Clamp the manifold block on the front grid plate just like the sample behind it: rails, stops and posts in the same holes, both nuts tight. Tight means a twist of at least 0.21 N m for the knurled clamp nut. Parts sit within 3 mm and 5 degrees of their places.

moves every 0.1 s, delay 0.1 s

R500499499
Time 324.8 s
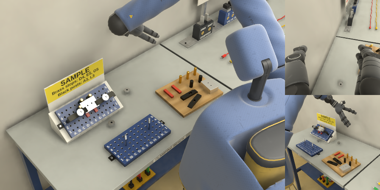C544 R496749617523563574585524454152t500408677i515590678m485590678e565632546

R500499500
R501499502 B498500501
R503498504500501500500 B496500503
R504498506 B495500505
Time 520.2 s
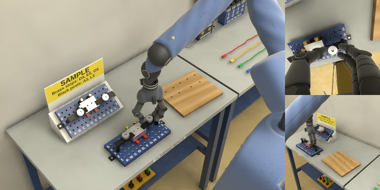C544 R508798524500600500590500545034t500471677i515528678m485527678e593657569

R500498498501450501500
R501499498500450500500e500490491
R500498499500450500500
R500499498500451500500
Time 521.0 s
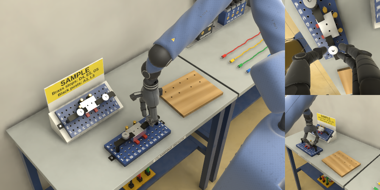C544 R508798524500600500464500593034t500471677i515528678m485527678e591647559

R500500499500476501500
Rt500505500i500494500m500495500
Rt500501500i500494500m500495500
Ri500499500m500495500
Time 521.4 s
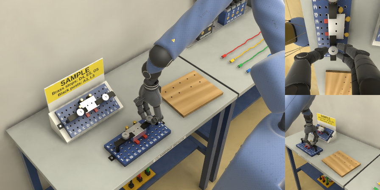C544 R508798524500600500438500579025t500475677i515523679m485522678e591644556

Rt500502499i500498499m500499500
Rt500508498i500494498m500497499
Rt500512496i500491497m500494497
R500499498500501500500
R500499499500515499500i500491497m500493498
R500499499500534499500m500493498
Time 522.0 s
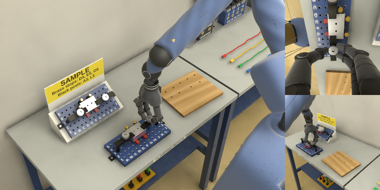C544 R508798524500600500441500580022t500477676i515521678m485521678e591644556

R499499499500546500500e501513513
R499499499500549500500t500511497i500490497m500492498
R500499499500549500500t500513495i500489496m500491497
R500499499500549499500t500514495m500491497e501513512
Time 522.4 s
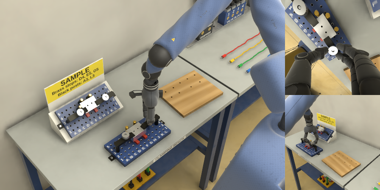C544 R508799524500600500503500600021t500477677i515521678m485520678e591648561

R500499499500549499500
R499499499500550499500
R500499499500550500500e501513511
R500499499501550500500
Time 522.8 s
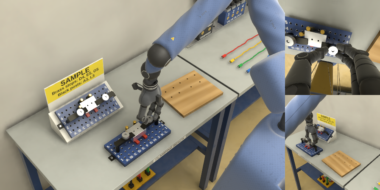C544 R508799524500600499569500572021t500477677i515520678m485520678e592654566

R500499499501549500500
R500499500500549499500e501513511
R500499500499549499500
R501499500500549500500e501512510
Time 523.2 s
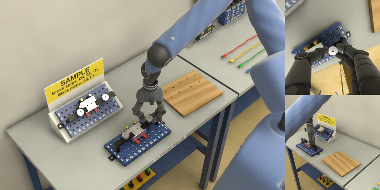C544 R508799524500600500600500508021t500477677i515520678m485520678e592659570

R501498500500550500500
R501499500500550499500
R501499500500549499500e500513508
R501498500500549499500
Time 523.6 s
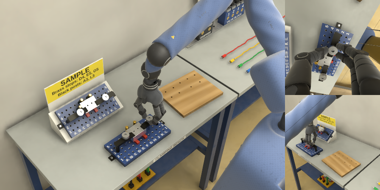C544 R508799524500600499579500439021t500477677i515520678m485520678e593664575

R501499499500550499500e500511507
R501499499500550499500
R501498499501549499500
R501499499500549500500e502512508
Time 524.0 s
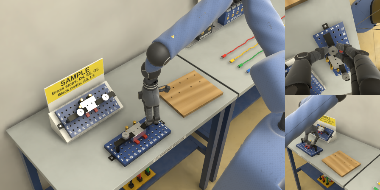C544 R508799524500600500519500402021t500477676i515520678m485520678e593669578

R501499499500549500500
R501498499500549499500
R501499499500550499500e500512507
R501499499500550500500m500489496
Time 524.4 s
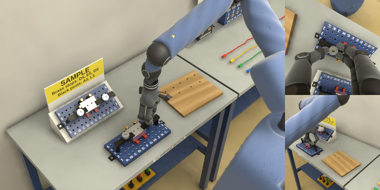C544 R508799524500600500448500414021t500478676i515521678m485521678e593674581

R501498498500549500500e501511506
R500499498500549499500
R500499499500549499500e499511505
R500498499500542500500t500508497i500493498m500493498
